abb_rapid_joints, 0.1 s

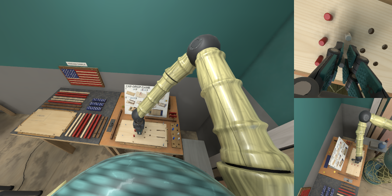R joints 110 -6 40 116 -91 -35 110, 484 130 911, 0 0 -100, 6 -100 0, 10. Torso joints 835. Base. Camera 130 12 1684, 69 11 -72, 16 -99 0
MoveAbsJ [110.2,-6.5,40.5,115.9,-91.3,-35.2,110.2], vmax, fine, tool0;
g_MoveTo 10.5;
Set_torso [834.9];
Set_base [0.0,0.0,0.0];

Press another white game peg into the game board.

MoveAbsJ [110.2,-6.4,40.5,115.9,-91.3,-35.2,110.2], vmax, fine, tool0;
g_MoveTo 0.0;
Set_base [0.2,0.0,0.0];
